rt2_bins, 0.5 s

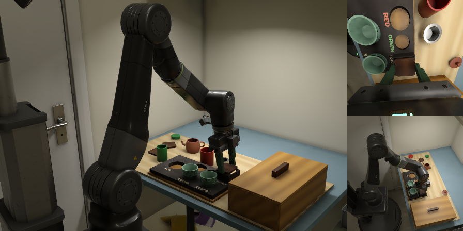R 488 3 77, 8 -6 -99, 98 16 7, 53. Base. Camera -339 -805 641, 57 76 -32, 79 -61 -3

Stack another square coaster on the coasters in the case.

0 129 127 119 141 145 129 146 128 128 128
